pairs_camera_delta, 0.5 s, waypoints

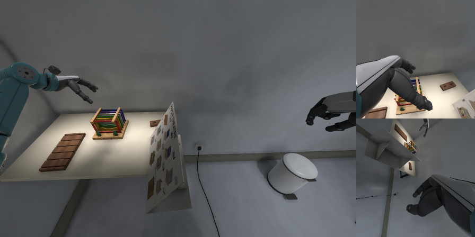R 398 18 374, 19 55 81, -81 -38 45, 14, tips 15 26 124, 15 67 126, 6 43 74. L -390 -111 609, 57 49 66, 26 65 -71, 96, tips 15 10 123, 20 -105 125, 4 -100 125. Base. Camera 1440, 0 -75 -66

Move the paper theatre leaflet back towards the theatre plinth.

R: position x=+0 y=+0 z=+0 rotation rx=+0.1 ry=+0.0 rz=+0.0 grip=+1 thumb thumb_x=+0 thumb_y=+0 thumb_z=+0 index index_x=+0 index_y=-1 index_z=+0 middle middle_x=+0 middle_y=+0 middle_z=+0 | L: position x=+8 y=+10 z=-16 rotation rx=+0.0 ry=+1.1 rz=+3.3 grip=-13 thumb thumb_x=+0 thumb_y=-10 thumb_z=+1 index index_x=+1 index_y=+9 index_z=+1 middle middle_x=+1 middle_y=+5 middle_z=+0 | base forward=+0 left=+0 turn_left=+0.0
